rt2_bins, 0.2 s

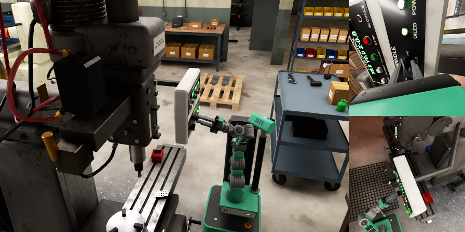R 269 -275 421, 19 -92 33, -11 -36 -93, 27. Camera 1827 0 1321, -84 -24 -49, -26 96 -2

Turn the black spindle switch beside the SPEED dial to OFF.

0 126 138 123 119 128 129 193
